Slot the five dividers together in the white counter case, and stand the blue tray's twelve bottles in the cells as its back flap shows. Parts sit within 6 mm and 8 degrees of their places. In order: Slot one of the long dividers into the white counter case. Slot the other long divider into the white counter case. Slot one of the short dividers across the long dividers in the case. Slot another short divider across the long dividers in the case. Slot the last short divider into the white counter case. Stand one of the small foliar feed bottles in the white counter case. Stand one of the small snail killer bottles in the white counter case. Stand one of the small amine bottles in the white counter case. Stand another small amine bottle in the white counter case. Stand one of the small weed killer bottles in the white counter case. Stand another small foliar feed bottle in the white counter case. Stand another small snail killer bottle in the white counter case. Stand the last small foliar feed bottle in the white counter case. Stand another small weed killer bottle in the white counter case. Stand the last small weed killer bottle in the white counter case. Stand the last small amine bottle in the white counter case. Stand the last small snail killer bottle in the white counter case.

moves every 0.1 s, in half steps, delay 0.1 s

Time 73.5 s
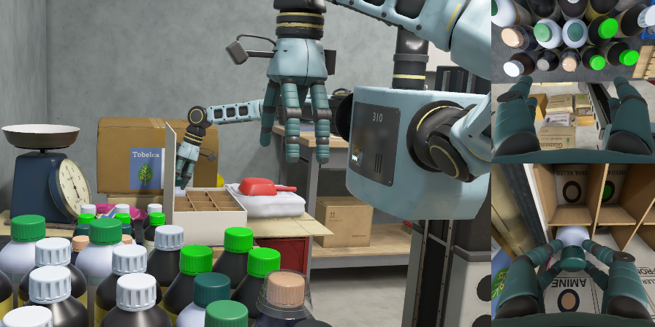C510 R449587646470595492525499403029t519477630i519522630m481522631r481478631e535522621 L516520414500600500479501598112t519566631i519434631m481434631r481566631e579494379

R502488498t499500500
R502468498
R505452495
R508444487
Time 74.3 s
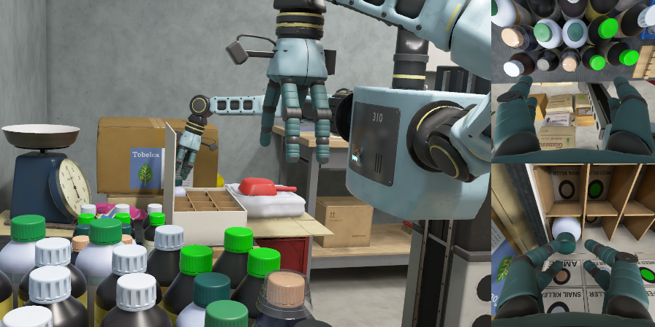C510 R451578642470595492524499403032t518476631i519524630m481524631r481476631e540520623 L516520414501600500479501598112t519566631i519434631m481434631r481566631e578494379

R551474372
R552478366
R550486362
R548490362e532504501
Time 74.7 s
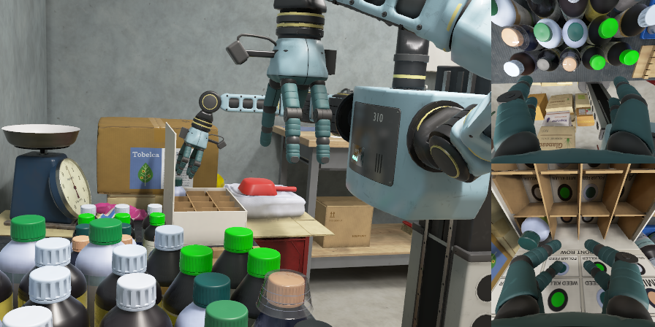C510 R458573623470595493524500403032t518476631i519524630m481524631r481476631e551520626 L516520414501600500479501598112t519566631i519434631m481434631r481566631e578494379

R546496362498498500500e518504501
R542500361e502504498
R535504358e485502496
R525508356
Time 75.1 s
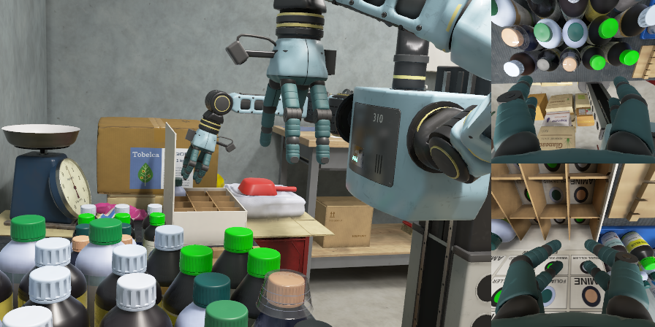C510 R465572601470595493524500403032t518476631i519524630m481524631r481476631e556521626 L516520414501600500479501598112t519566631i519434631m481434631r481566631e578494379

R510512362
R492516371
R467516387
R440514403500500500500
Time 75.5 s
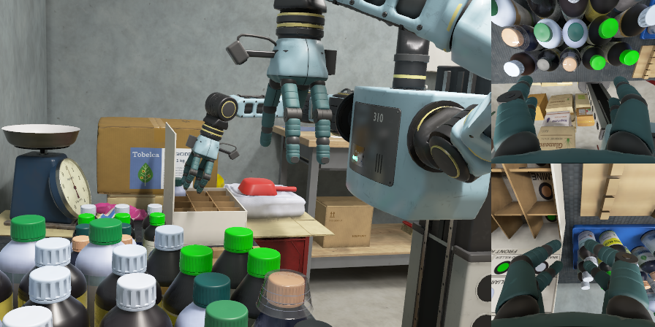C510 R467574578470595493525500403032t518476631i519524630m481524631r481476631e548520625 L516520413500600500479501598112t519566631i519434631m481434631r481566631e578494379

R421512427
R411510447
R418508467
R436506482
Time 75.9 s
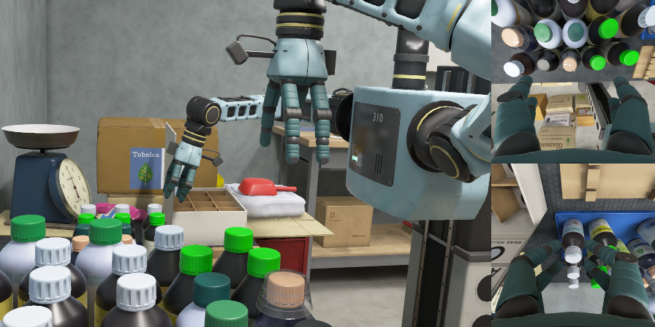C510 R456576565470595493524500403032t518476631i519524630m481524631r481476631e530520619 L516520413500600500479501598112t519566631i519434631m481434631r481566631e578494379

R460504494
R480502499
hold
hold
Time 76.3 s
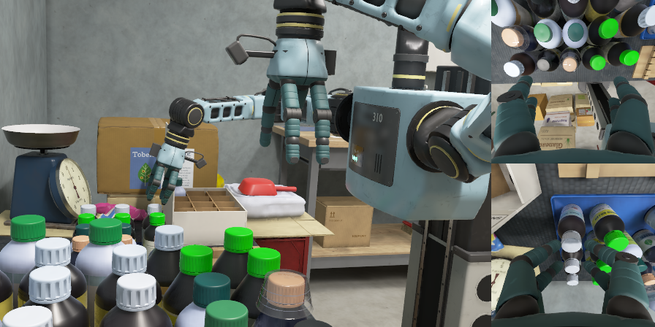C510 R447577562470595493524500403032t518476631i519524630m481524631r481476631e523520614 L516520413500600500479500598112t519566631i519434631m481434631r481566631e579494379

hold
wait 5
R502500502
hold
hold
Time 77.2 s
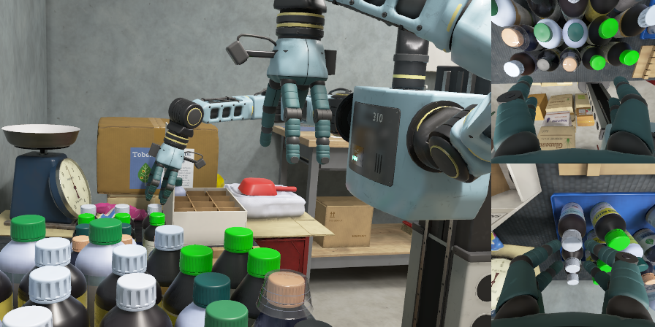C510 R447577562470595493525500403032t518476631i519524630m481524631r481476631e523520614 L516520413500600500479500598112t519566631i519434631m481434631r481566631e579494379

hold
R502512502
R501526504t500504500i500496500m500496500r500504500
R501540504
R502546502498500500500t500504500m500496500e496502499
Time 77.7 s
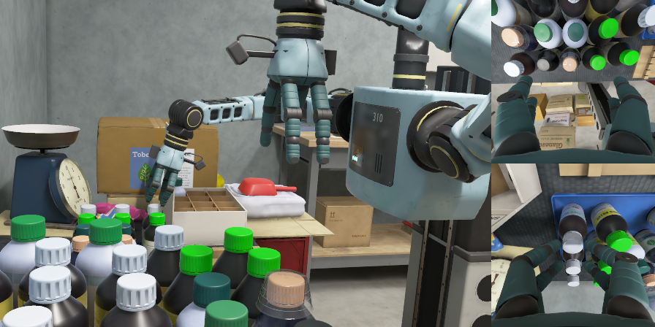C510 R447579563470595493524500403031t518476631i519523630m481524631r481477631e523521614 L516520413500600500479500598112t519566631i519434631m481434631r481566631e579494379

R504542501t500504500i500497500m500496500r500504500
R502530500t500504500i500497500m500496500r500504500
R504518501t500504500i500497500m500496500
Rt500504500i500497500m500501500r500504500
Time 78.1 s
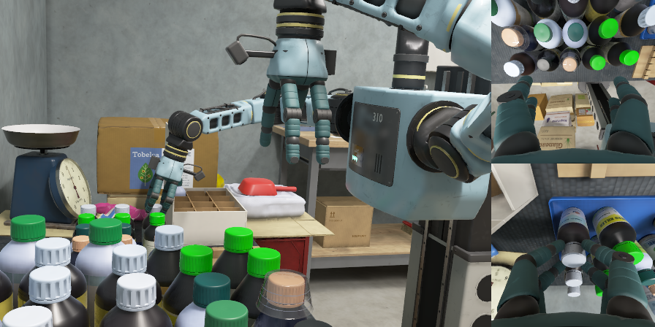C510 R447586563470595492524499403021t518482631i519519630m481519631r481481631e523521614 L516520413500600500479500598112t519566631i519434631m481434631r481566631e579494379

Rt500504500i500497500r500501500
R502500500t500504500i500497501r500499500
Rt500504500i500501500
Rt500502499i500496499m500493498r500506498
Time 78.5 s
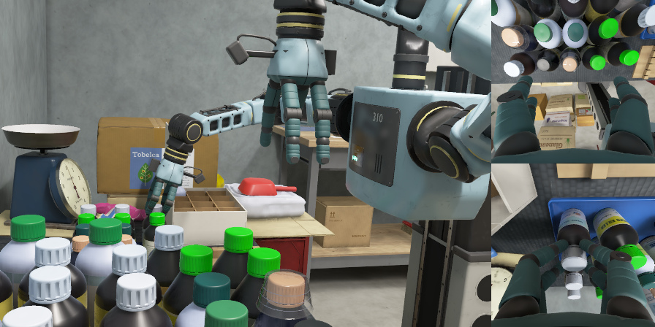C510 R447587563470595492524499403014t518486631i519516631m481520631r481483631e523521614 L516520413500600500479500598112t519566631i519434631m481434631r481566631e579494379

Rt500505497i500490496m500487496r500512496
Ri500489496m500487496
Rt500505498i500491497
Rr500509497
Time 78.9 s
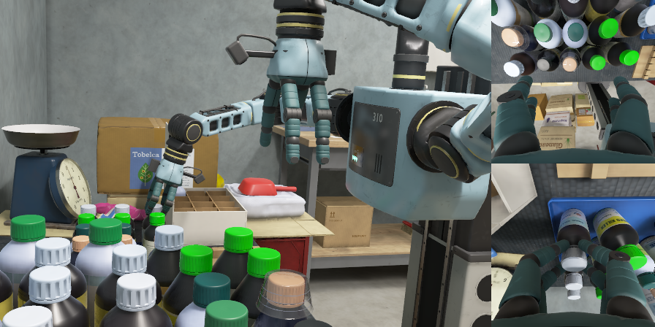C510 R447587563470595492525499403011t518487630i519515630m481517631r481485630e523521614 L516520413500600500479500598112t519566631i519434631m481434631r481566631e579494379

R502486500i500492497m500490497
R502466500
R508440499
R518418501t500507497i500490496m500488495r500512495
